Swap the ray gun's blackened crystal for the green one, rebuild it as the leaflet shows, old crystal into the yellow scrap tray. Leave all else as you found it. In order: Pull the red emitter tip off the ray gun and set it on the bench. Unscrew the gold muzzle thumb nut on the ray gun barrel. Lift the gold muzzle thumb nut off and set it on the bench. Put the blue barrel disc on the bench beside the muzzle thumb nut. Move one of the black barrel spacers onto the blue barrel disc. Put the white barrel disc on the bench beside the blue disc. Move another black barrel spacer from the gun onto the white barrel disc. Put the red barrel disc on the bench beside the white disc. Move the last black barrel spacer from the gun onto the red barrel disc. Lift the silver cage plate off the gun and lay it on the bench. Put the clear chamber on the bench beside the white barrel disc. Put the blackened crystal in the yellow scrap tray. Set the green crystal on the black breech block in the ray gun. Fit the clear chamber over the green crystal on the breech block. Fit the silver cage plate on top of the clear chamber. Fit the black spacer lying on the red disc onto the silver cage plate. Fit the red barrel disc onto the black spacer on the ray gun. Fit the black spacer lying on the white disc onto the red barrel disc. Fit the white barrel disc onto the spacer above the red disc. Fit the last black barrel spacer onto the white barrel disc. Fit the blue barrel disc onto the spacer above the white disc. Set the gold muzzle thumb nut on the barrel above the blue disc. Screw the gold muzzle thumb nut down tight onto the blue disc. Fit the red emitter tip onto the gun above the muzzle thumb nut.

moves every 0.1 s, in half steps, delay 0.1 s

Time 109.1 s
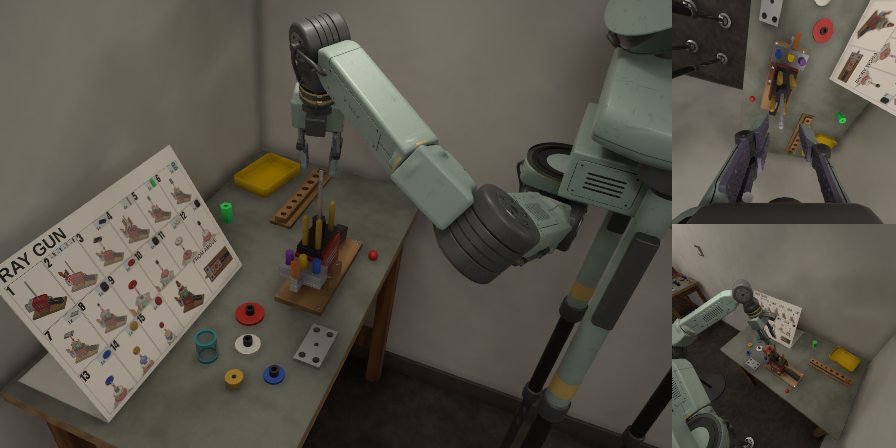C537 R497623461502596528401499510038e549598379

R502594504
R500604500
R500600500
R500584500
R500564500500500500494e501522492
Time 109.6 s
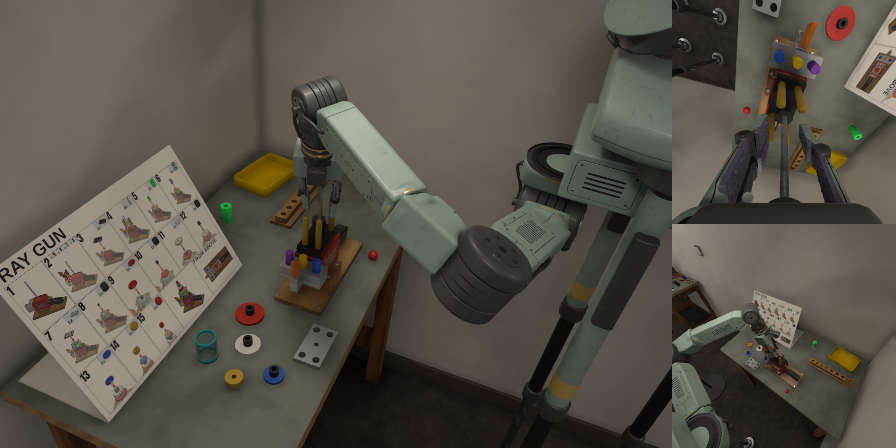C537 R498651462503596529401500510038e548612373

R500538498
R500518498
hold
R500502500
R500500500500500500487
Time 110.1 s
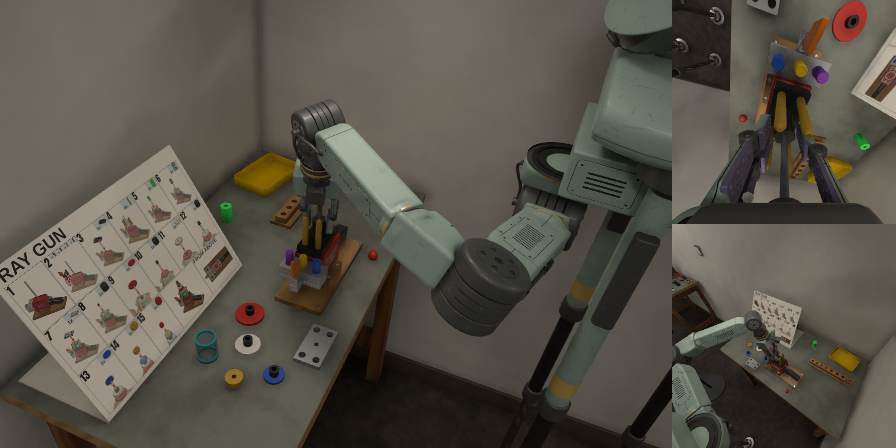C537 R497656462503596528401500510032e548613373

hold
hold
hold
hold
R500500500500500500492
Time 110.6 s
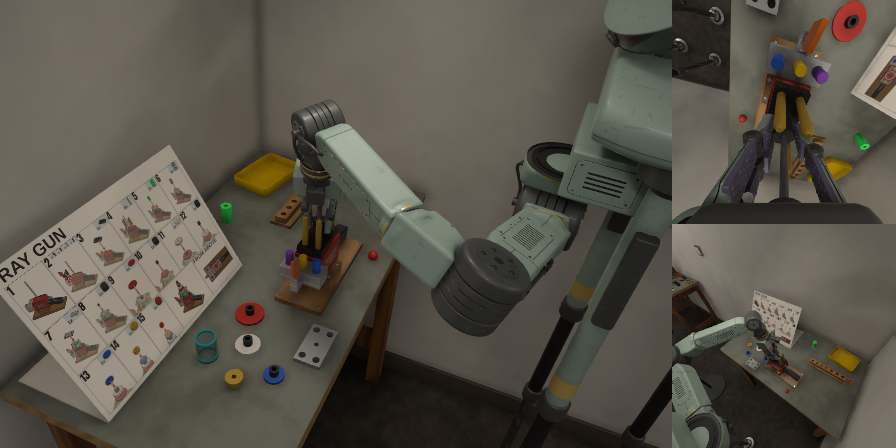C537 R497656462503596528401500510026e548613373

hold
hold
R500484500
R500466500
R500442500
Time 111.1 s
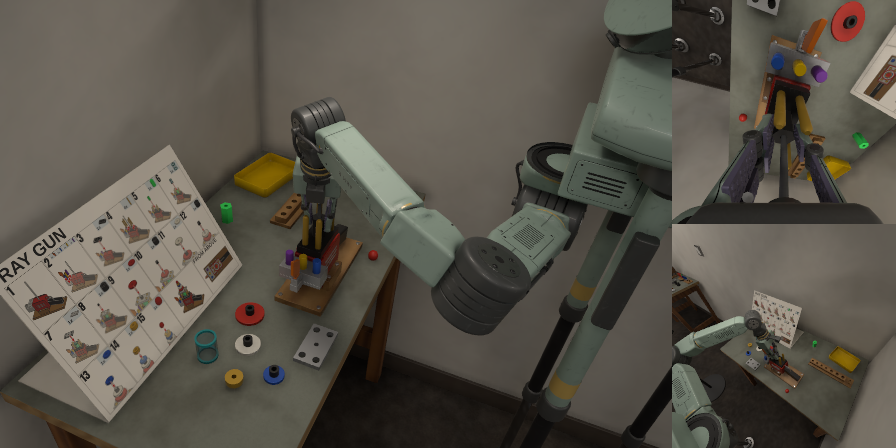C537 R497653462503596529401500510025e549612373

R500426500
R500416500
R500416500
R500414500
R500416500
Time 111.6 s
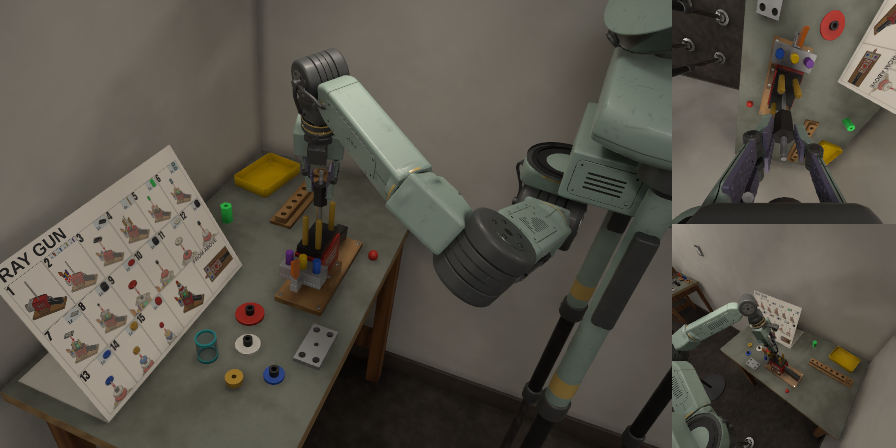C537 R497631462503596528401500510025e548602377

R500414500
R500420502
R497438510500498500500e486476525
R492460523500494500500e473492529
R482480548500484500500e469488535
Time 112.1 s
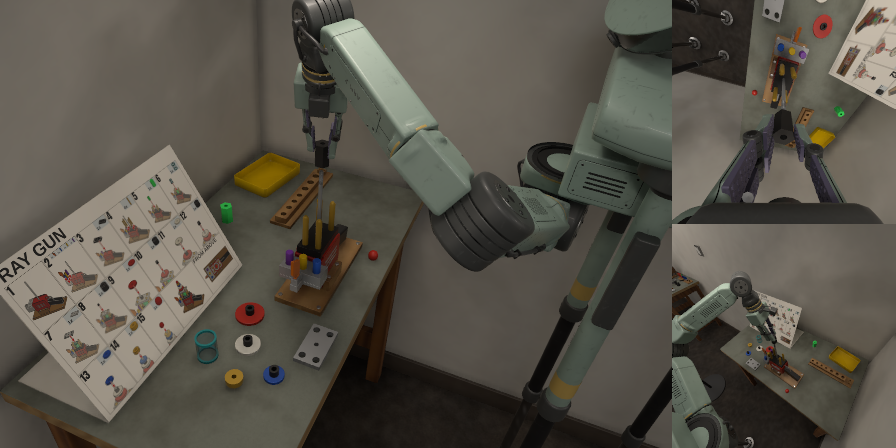C537 R497613464502596529400500508025e545595383

R474494569500476500500e466482545
R470506587500472500500e451494557
R467514596500470502500e447502561
R465526594500470502500e443514562
R466538592500472502500e451514559
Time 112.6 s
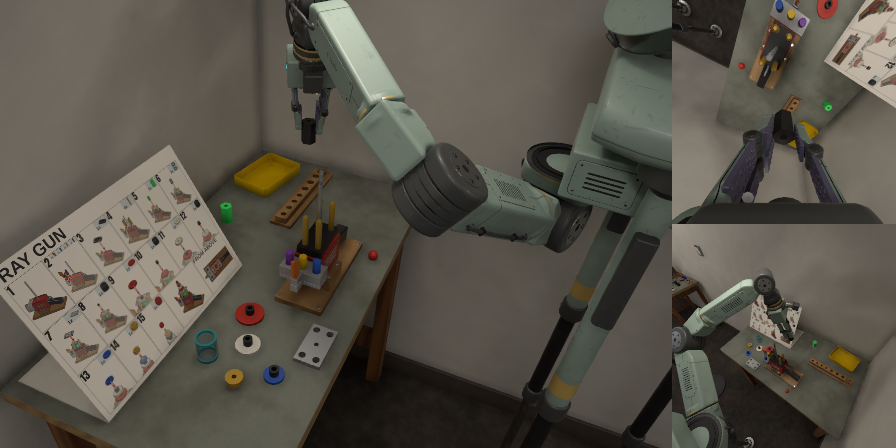C537 R489614486496596527401500483025e533594399

R468550587500474502500e453524557
R470554585502474502500e453532559
R472556583502476500500e461524558
R470556583500478502500e470512561
R470558585500476502500
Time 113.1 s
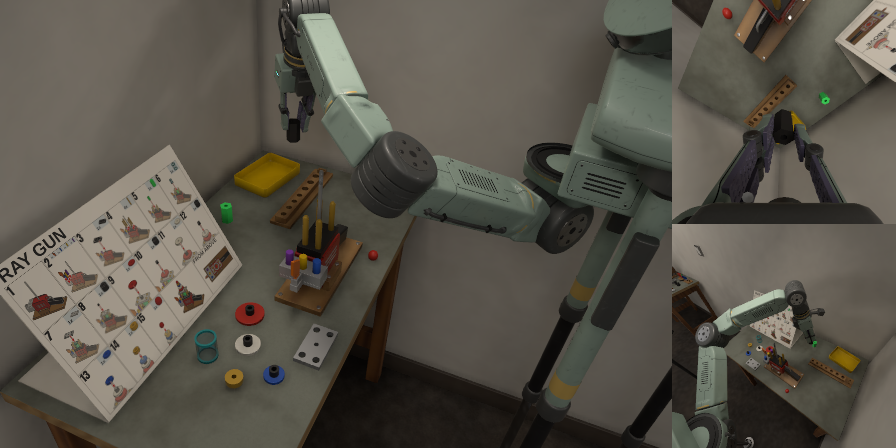C537 R481628509490596526408500462025e522599416

R470558585502476502500
R470556583502476502500
R470558585500476502500
R470560585500476502500
R470558583502476502500
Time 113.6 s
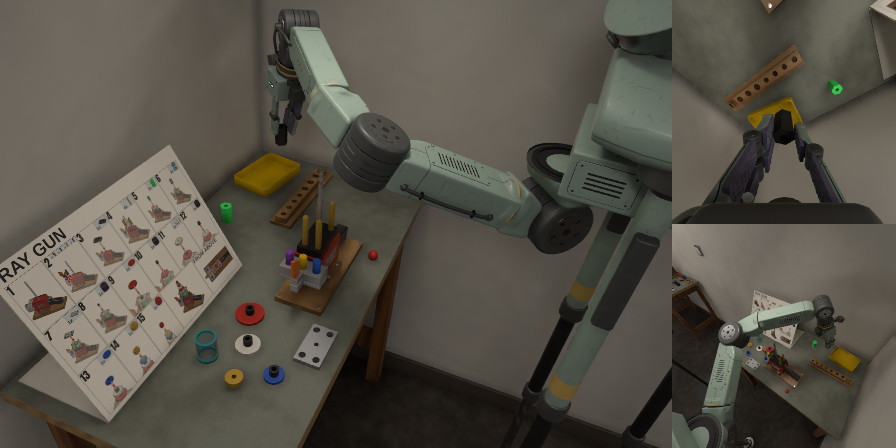C537 R473644532484596522418500442025e516602436

R470558583502474502500
R470558585500474502500
R471560579500472502500
R474562569500472502500
R479574556502480502500
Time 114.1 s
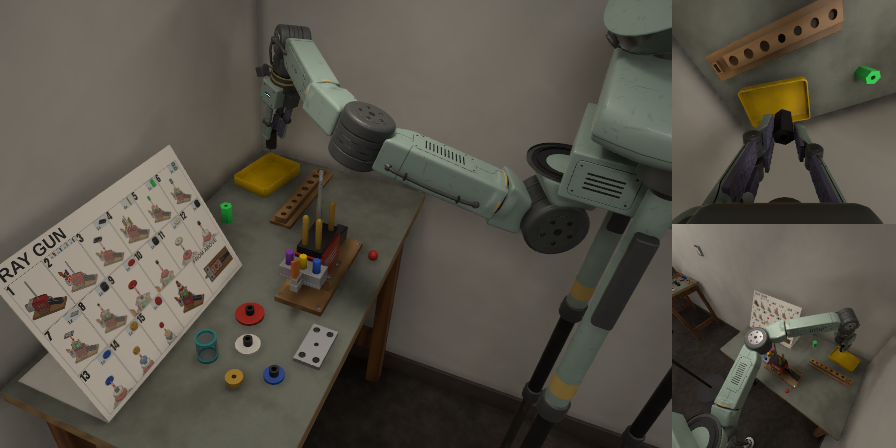C537 R465659553479596518435500424025e514609460

R484582544502488502500
R488578525
R495564511500496500500
R498542500
R500518500
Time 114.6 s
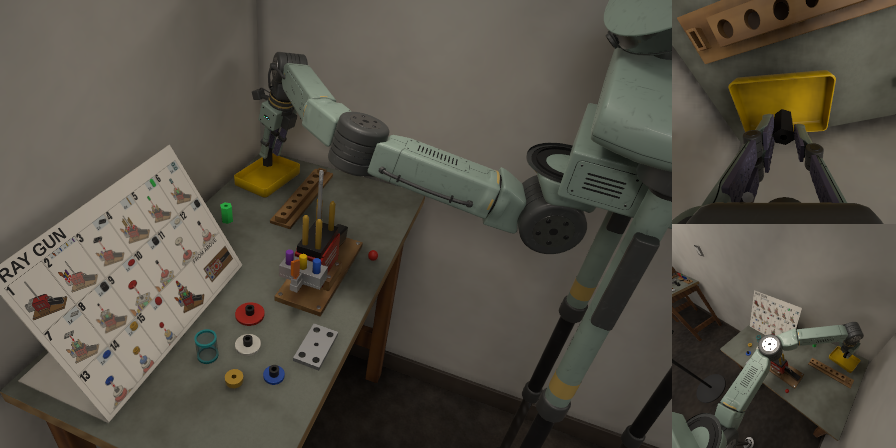C537 R463676560478596517440500420025e514618467

R500506498
hold
hold
hold
hold
Re504484500
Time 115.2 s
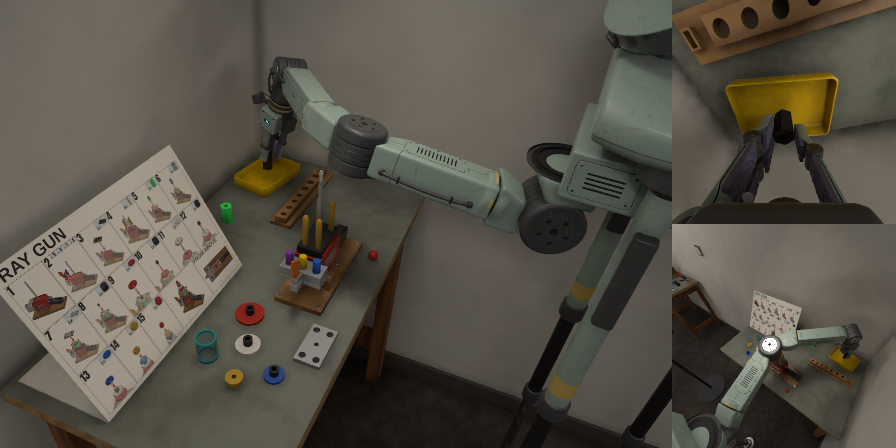C537 R463677560478596517440500420025e514618467

Re508466503
Re511460507
Re513460509
hold
hold
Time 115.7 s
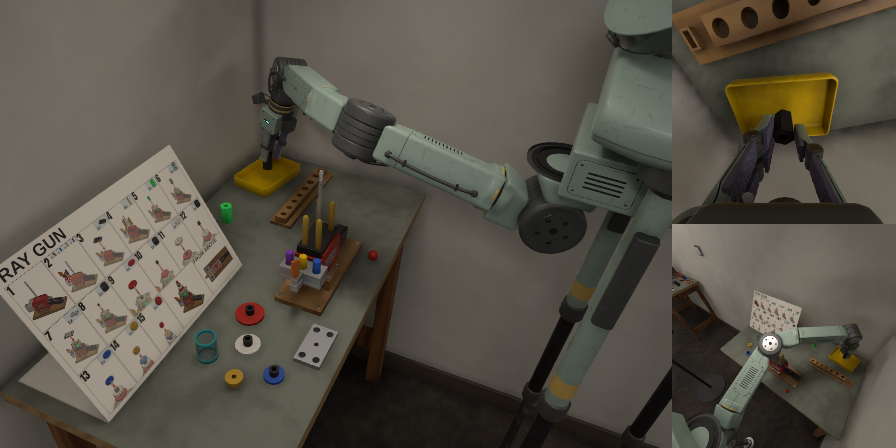C537 R463677560477596517440500420025e516610468

hold
R498510500
R500522500
R500530500
R500532500
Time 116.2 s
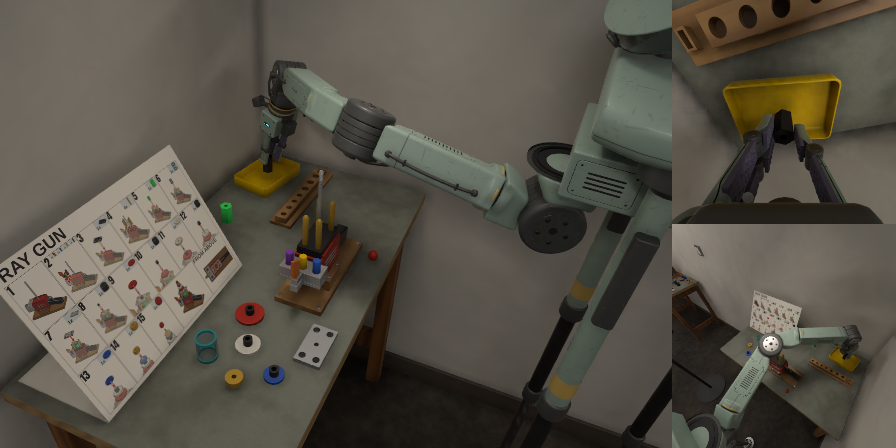C537 R463681560478596517440500420025e516612468

R500526500
R500516502
R500508500
R500506500500500500510
hold
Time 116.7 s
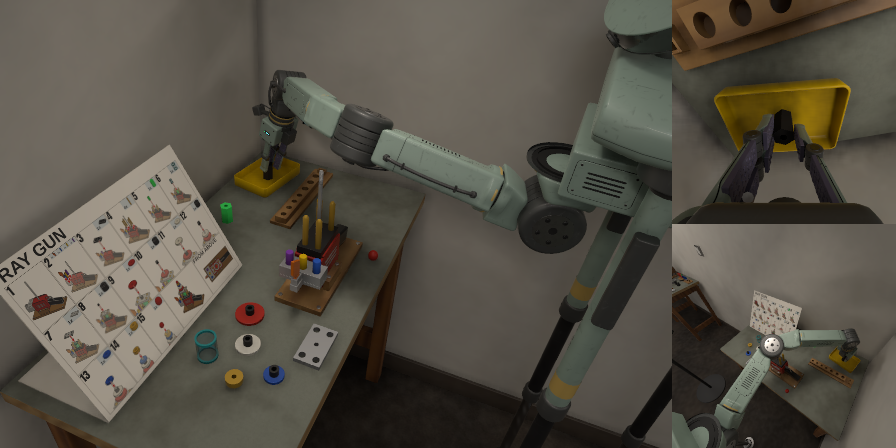C537 R463685560478596517440500420026e515614469

hold
hold
hold
hold
R500484500500498500500
R500464498500496500500
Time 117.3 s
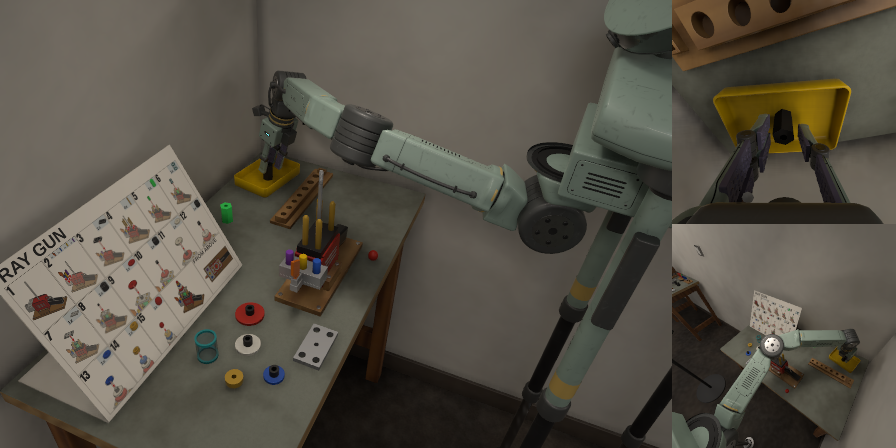C537 R463685560478596517440500420036e515613469

R497438494500494500500
R493424487500490500500
R490434475500480500500
R487462467500468500500e509466491
R480478460500458500500
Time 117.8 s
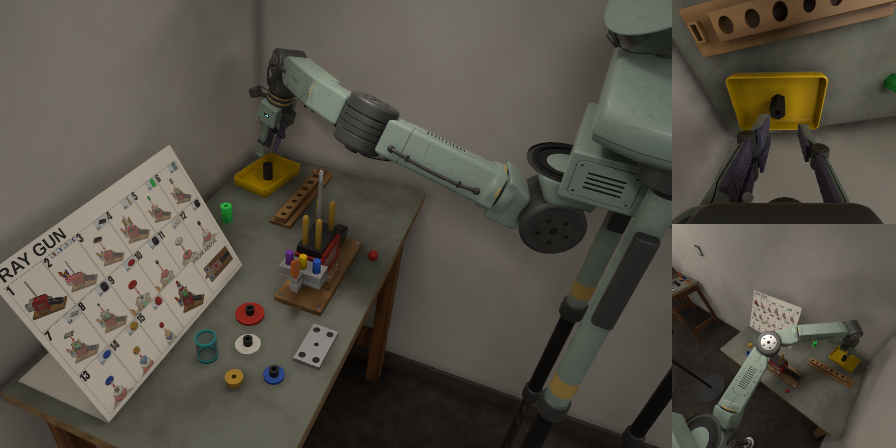C537 R461670556475596514451500413036e517604466

R477486450500452500500
R475492442500450500500e494496480
R472496440498450500500e494504480
R472500440498452500500e497502484
R472498440500450500500
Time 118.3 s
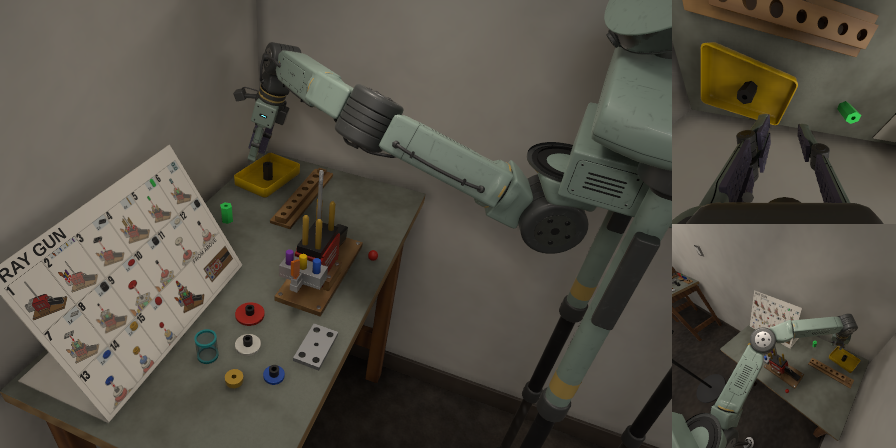C537 R456667543472596504488500401036e517602463

R475498442500450500500
R474502440498450500500
R475504442498452500500
R475506444500452500500
R479508452500452500500
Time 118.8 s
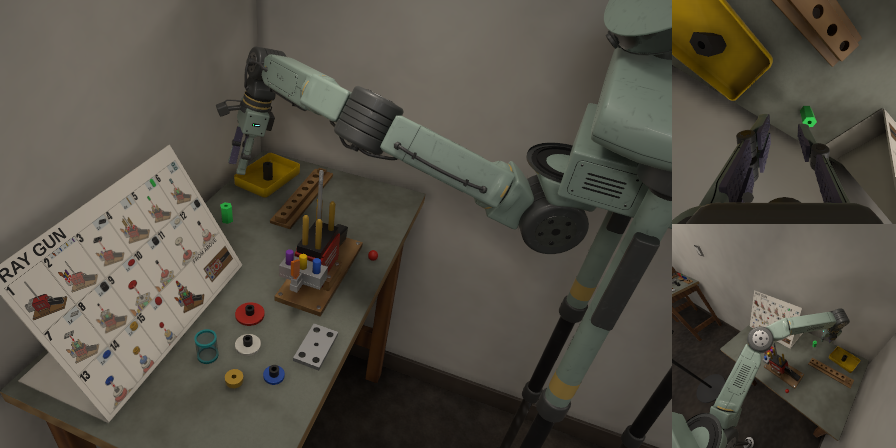C537 R448667526474596489538500408036e517602459

R482512456500452500500
R485522463498460500500
R485532465498470500500
R490546477500482500500
R493552485500490500500
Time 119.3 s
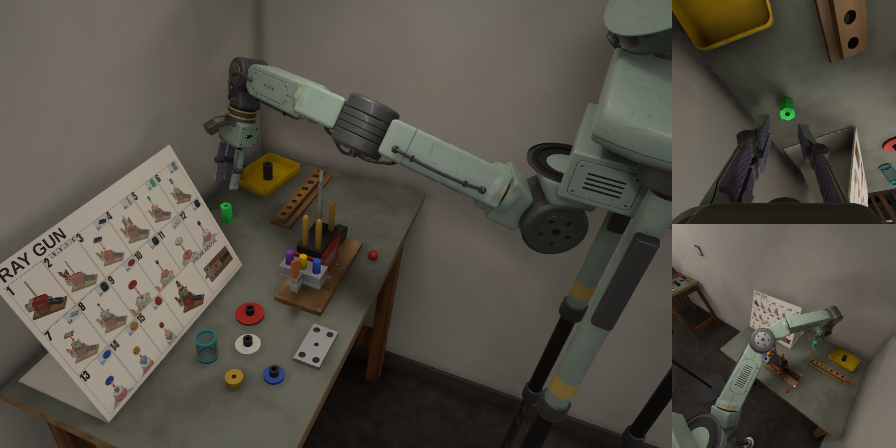C537 R443673515480596480569500427036e515607460

R497538494
R500516500
R500504500
hold
R500500500
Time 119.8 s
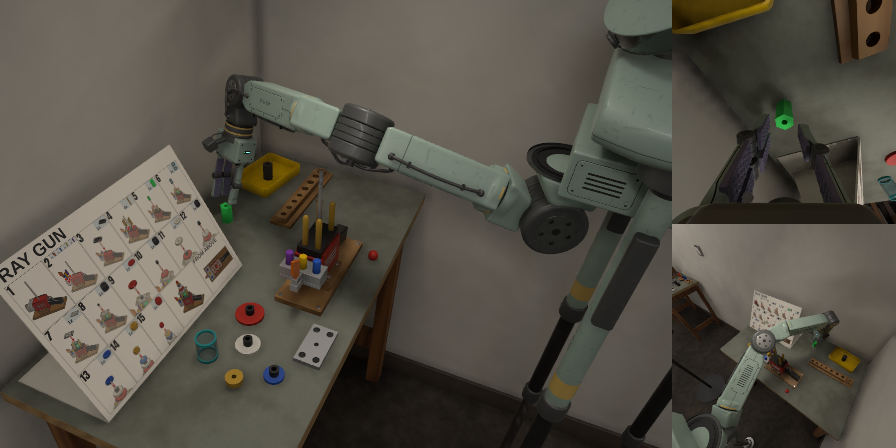C537 R442680514480596480571500429036e514609459

hold
hold
hold
R502506502500488500500
R502512502500480500497
R502526502500484500500
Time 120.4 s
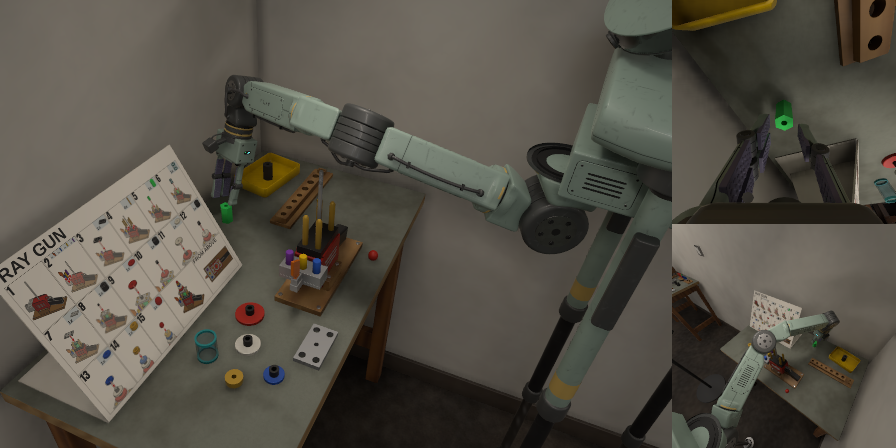C537 R443681514482596479575500434035e514610461

R500534502500492500496
R500528502
R500512500
R500504498
hold
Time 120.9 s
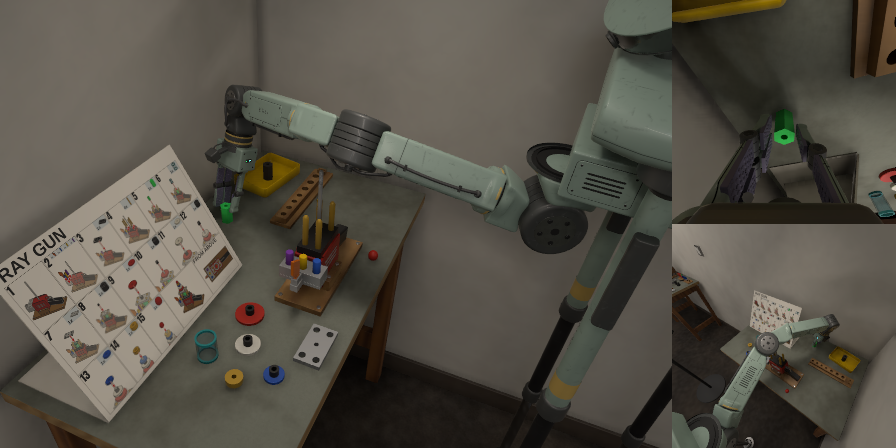C537 R443686514482596478578500437031e514613462

hold
R500500500500500500487
hold
hold
hold
hold
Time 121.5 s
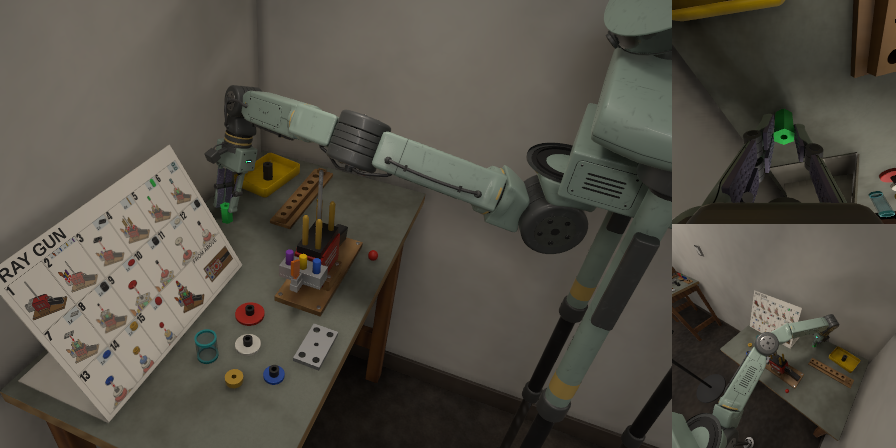C537 R443687514482596478578500437025e514613462

R500500500500500500492
hold
hold
R500482500500504500500
R502462500500510500500
R507432493500516500500
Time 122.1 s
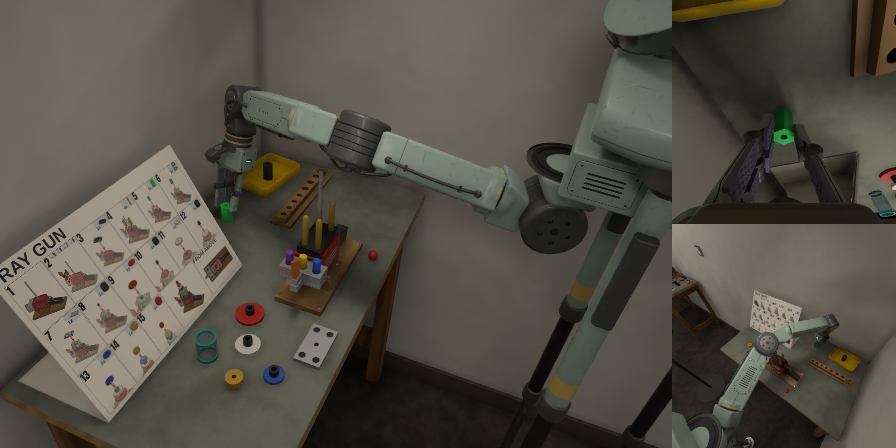C537 R443685514482596478577500436024e514612462

R515410487500524500500
R520408478500540500500e505456429
R528414473500558498500e499480404
R535420465500572498500e499500386
R542418458500582498500e505508379
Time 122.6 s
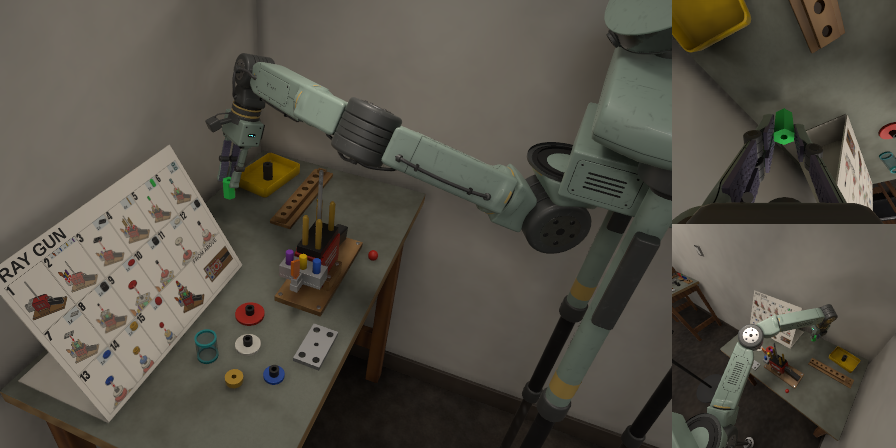C537 R448662509475596486547500412024e515602440

R546420454500582498500e513506386
R549418449500584498500e526494391
R553418447500584498500e533488401
R555418449500584498500e534492412
R554420451500582498500
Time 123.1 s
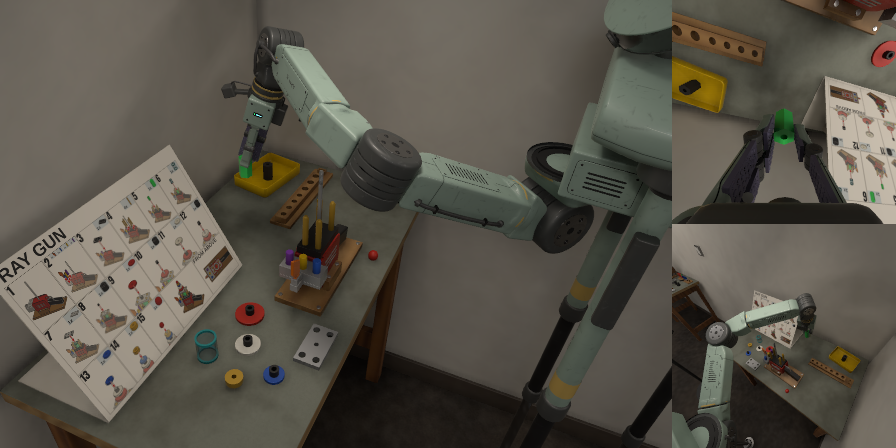C537 R462640496472596508473500404024e522600412

R551422449500584498500
R553420447500586498500
R555422447500586496500
R557434448500582496500e519502468
R559448444500578498500e519506468
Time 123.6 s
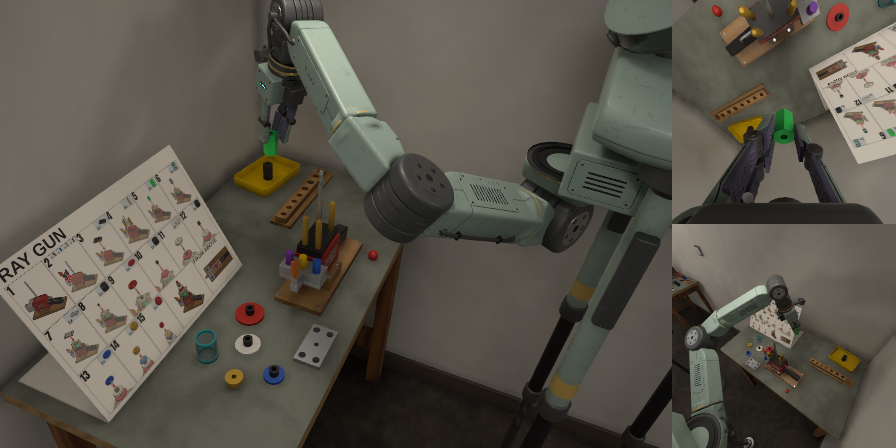C537 R476619483485596525414499450024e529601399

R566462434500568498500e526514455
R572480429500556498500e541502444
R570494431500550498500e547498443
R557502444500542498500e546496454
R537516464500526496500e531502467
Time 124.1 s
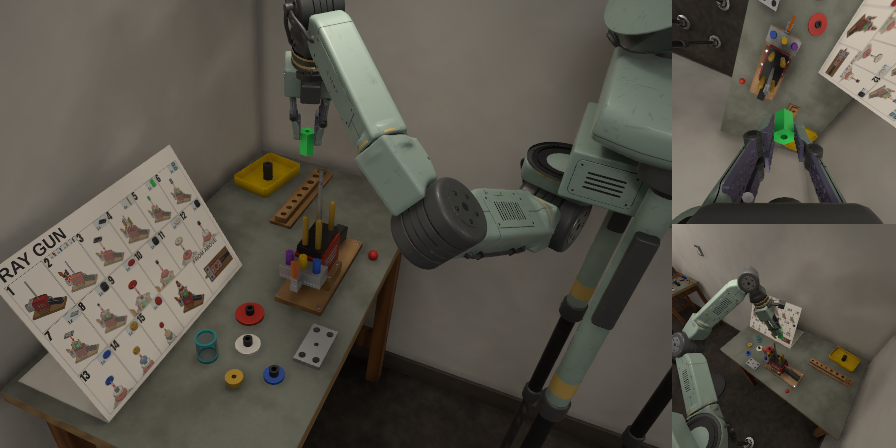C537 R494612465499596528400498503024e540602385

R516522482
R505518493500502498500
hold
hold
hold
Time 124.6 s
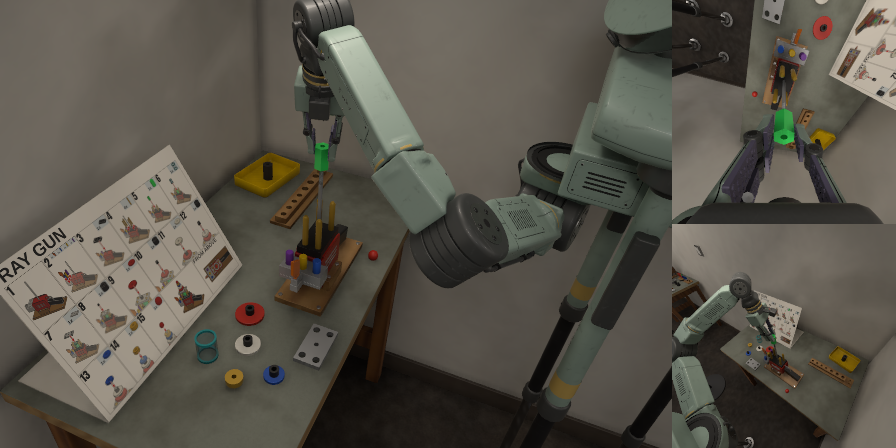C537 R497615462502596528401500510024e542603382

R500502500
R500508500
R500510500
R500510500
R500508500
R500508500
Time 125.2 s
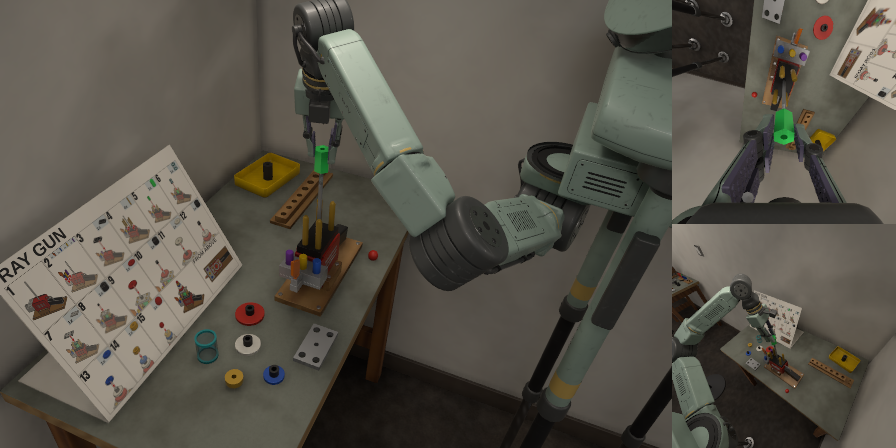C537 R498617462502596528401500510024e542604382

R500508500
R500508500
hold
R500502500
hold
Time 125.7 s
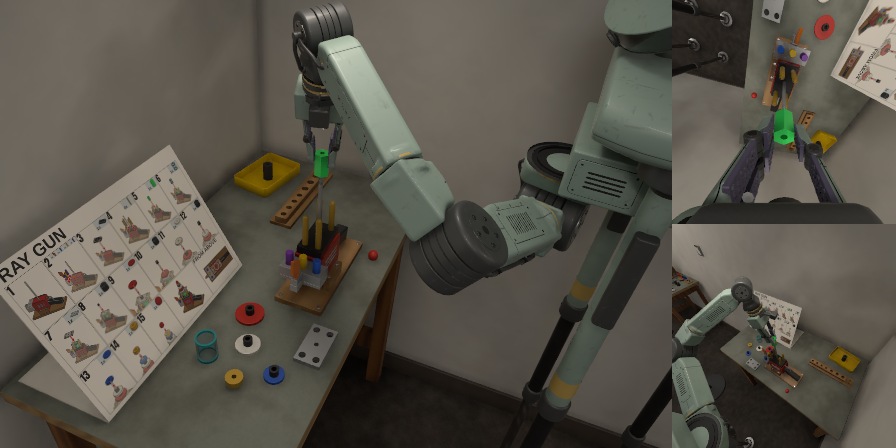C537 R498619462503596528401500510024e542605381

hold
hold
R500514500
R500532500
R500554500
R502570500
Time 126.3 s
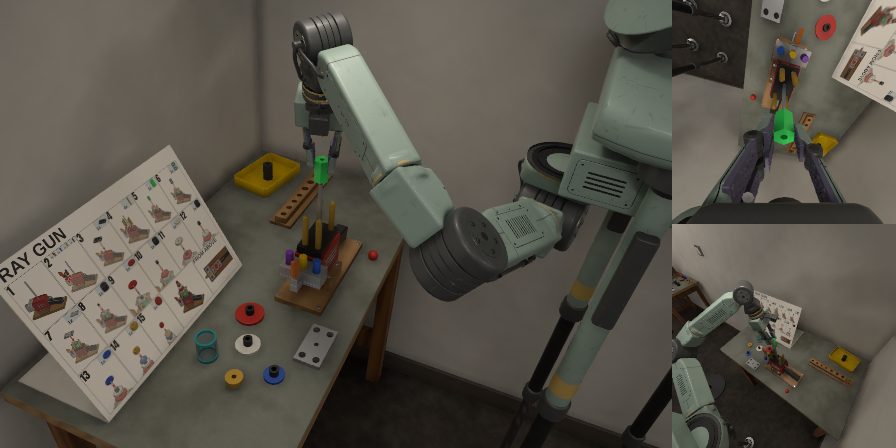C537 R498625462502596528400500510024e542609379

R500582500
R500584500
R500582500
R502580500
R502572500
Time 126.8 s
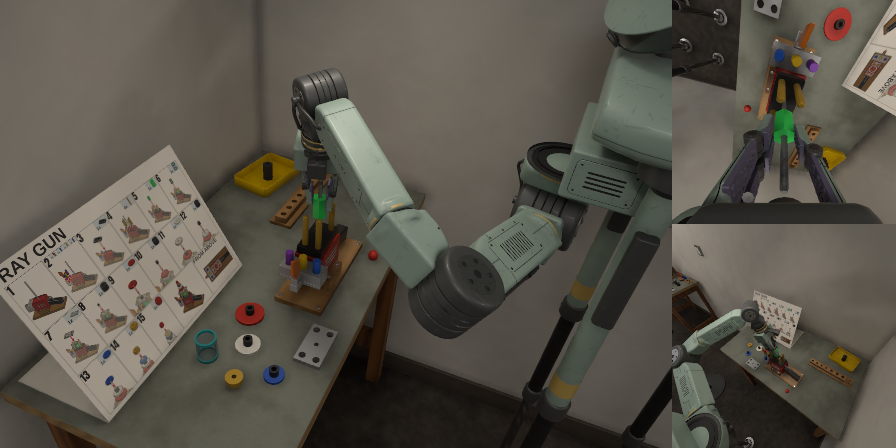C537 R498648462502596528401500510024e543622375

R500556500
R500534500
R500518500
hold
hold
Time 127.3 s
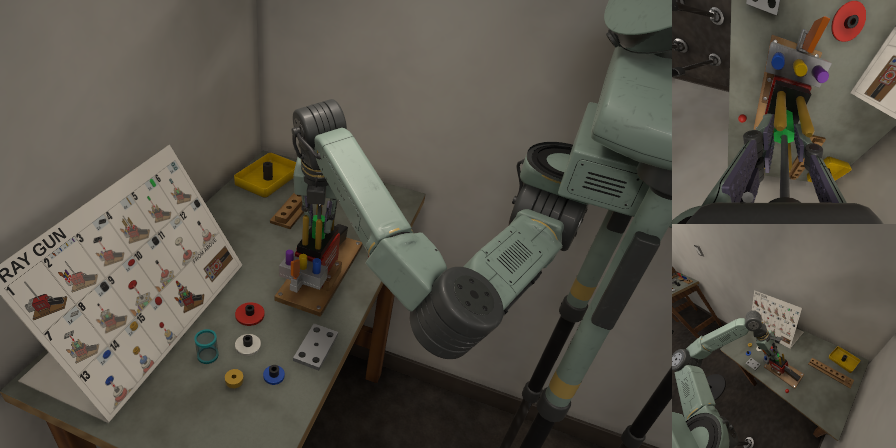C537 R498656462502596528401499510024e544626374

R500500500
hold
hold
hold
R500500500500500500510
R500500500500500500508
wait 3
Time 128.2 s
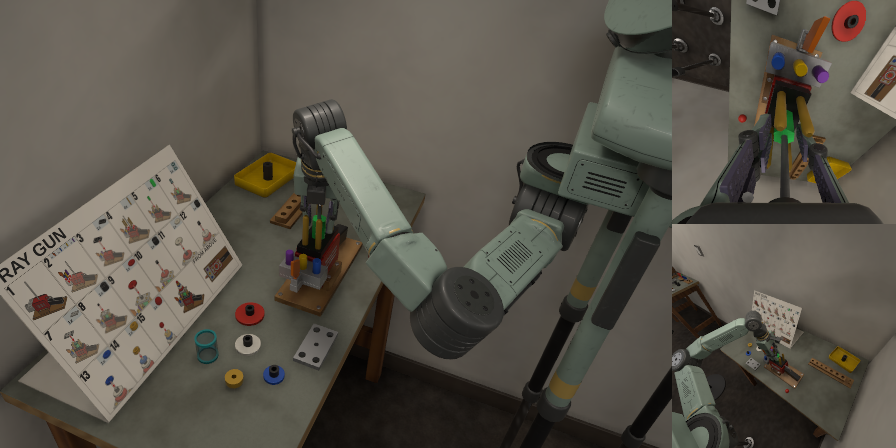C537 R498656462502596528401499510033e544626374

hold
R500484500
R500462500
R500432500
R500410500
R500394500
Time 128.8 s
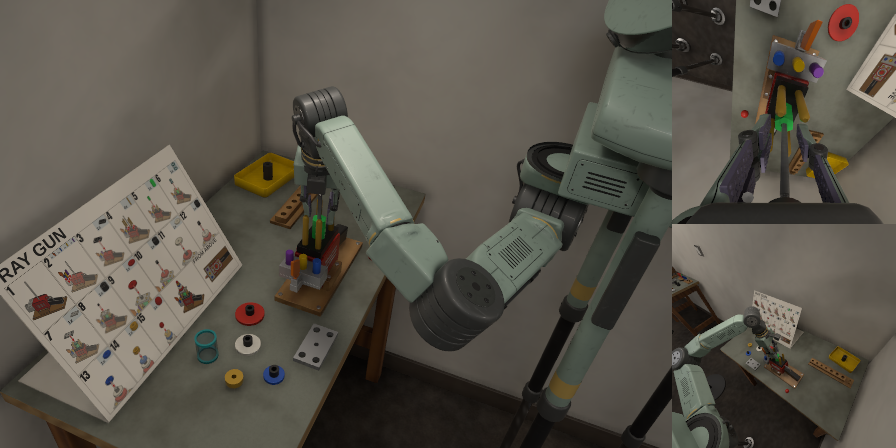C537 R498646462502596528401499510033e543619376

R500392500e510410519
R496404496e514418517
R489424487500500500503e507448515
R471454469e501480508
R453484448500502498505e498500502
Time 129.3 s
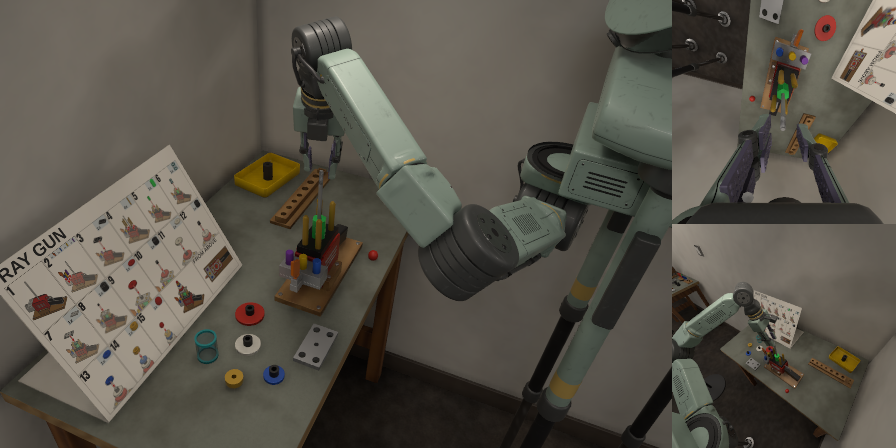C537 R496621460502596528401499510034e544603380

R437502432500504498500e498508498
R430516422e508496495
R430534422500502502500e507502491
R435550426500502502504e497522492
R438566434500504502500e491534493
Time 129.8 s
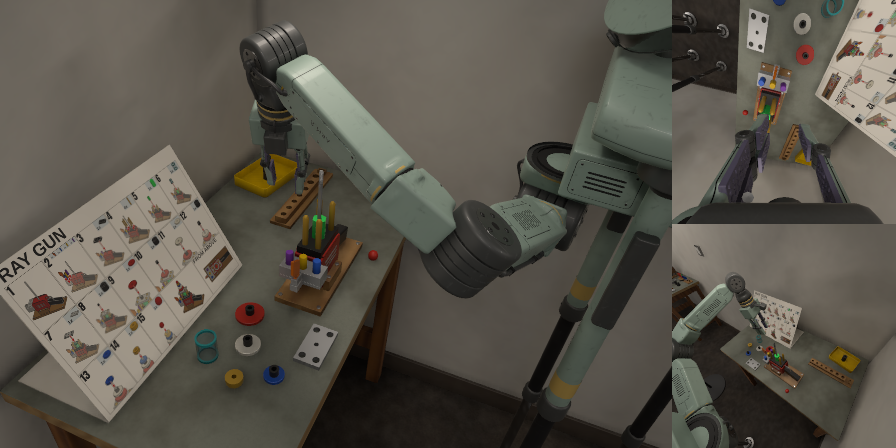C537 R479625441504596529401500513039e544606378

R442576437500504500503e497520494
R444578437e498516496
R446576437498502502500
R444578439
R444578439500504502504
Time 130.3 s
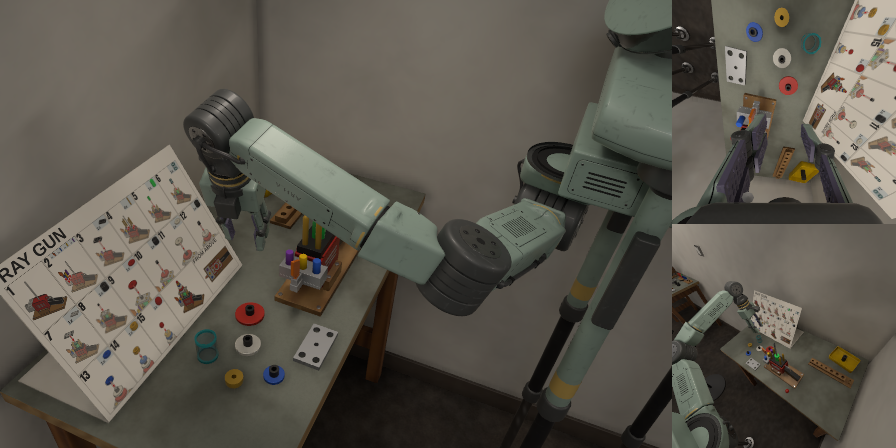C537 R464644424505596529401500516044e541613378

R446578443
R451580446500502500500
R460590456498502500500
R469596465498502502500
R480588480
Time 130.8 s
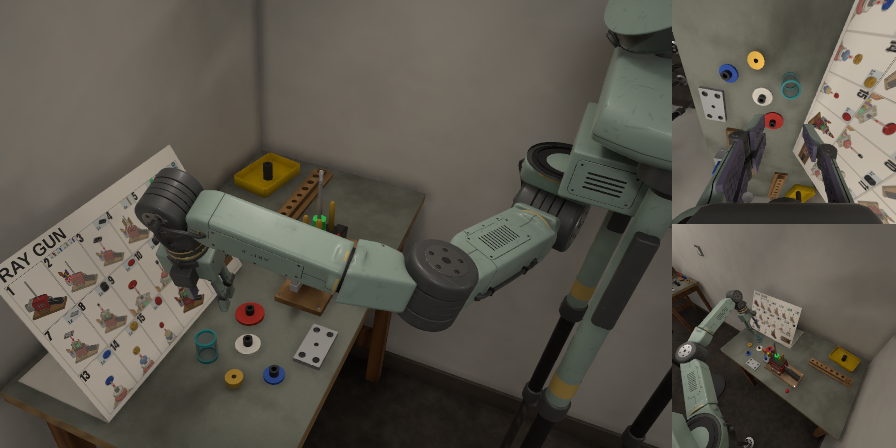C537 R451666410506595529402501519048e535625381

R491570491
R498540498
R500518498
R500504500
R500502500
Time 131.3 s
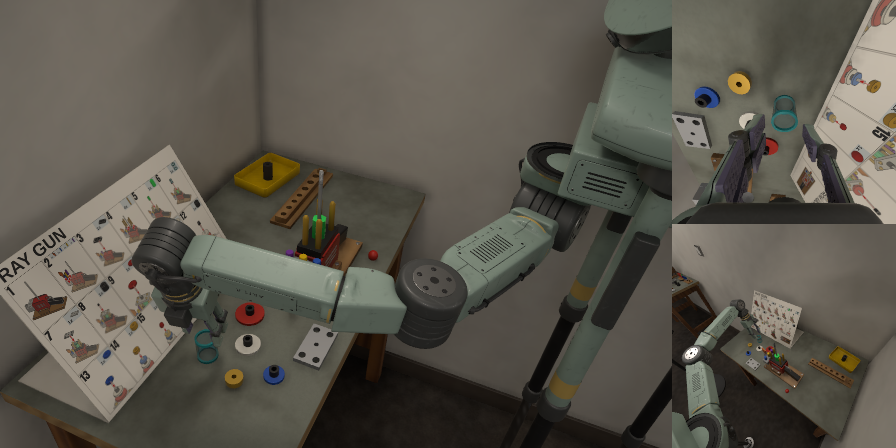C537 R449679408505596529402500519048e535630381

hold
hold
R500508500
R500518500500500500496
R500528500
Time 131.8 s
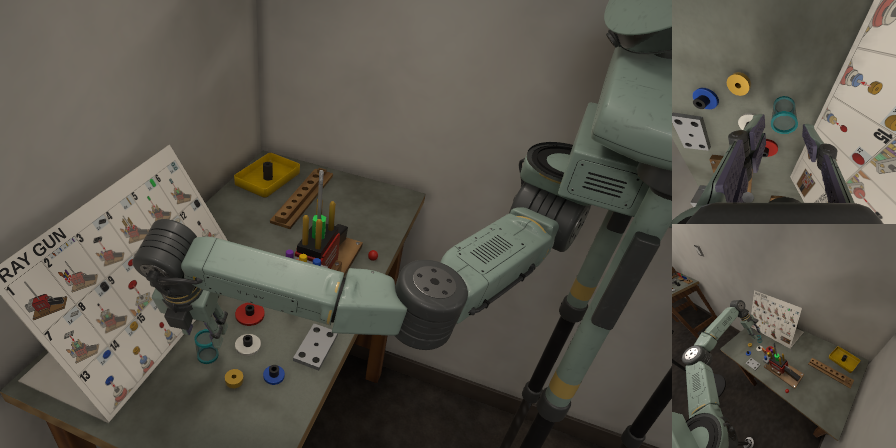C537 R449681408505596529402500519047e535631381

R500528500
R500520500
R500510500
R500504500
hold
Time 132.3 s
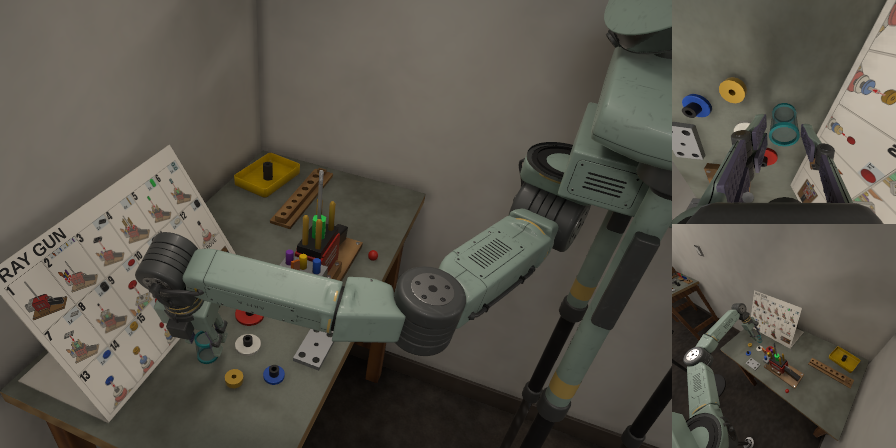C537 R449685408505596529402500519044e536633380

R500500500500500500489
hold
hold
hold
hold
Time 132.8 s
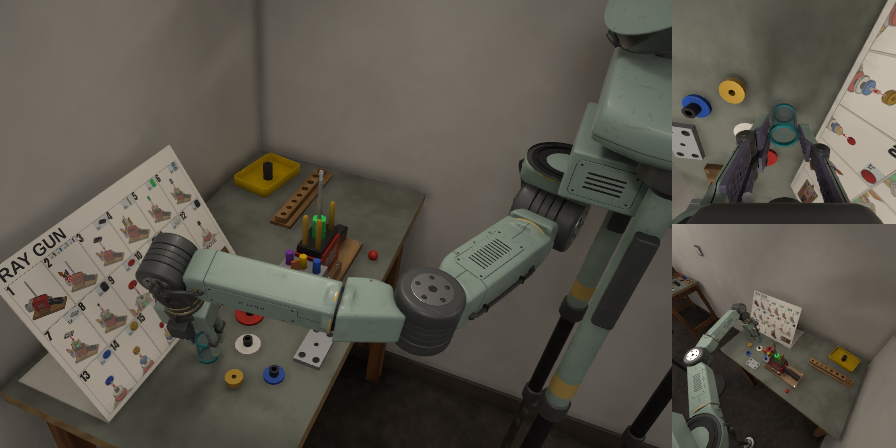C537 R449685408505596529402500519036e536633380

hold
R500484500
R502462502
R507430507
R513410515
R523400526
